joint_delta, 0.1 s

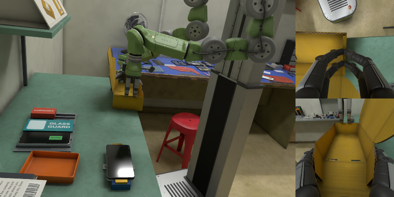R joints 50 -14 66 9 111 -141 14, 378 -248 869, 26 92 -30, 96 -27 0, 126, tips 18 -77 145, 18 75 146, -18 75 145, -18 -76 145. L joints -33 -16 83 31 40 -120 -36, 443 -38 918, 1 0 -100, 34 94 0, 0, tips 19 3 146, 18 -8 146, -18 -7 147, -18 4 146. Torso joints 775. Base. Camera 869 925 1336, -44 -82 -38, -90 42 13

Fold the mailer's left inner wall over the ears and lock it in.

R501497503500501499500500t500501500i500499501m500501500r500500500 L501495512506514478459500t500483490i500526486m500528485r500474485 B500500500
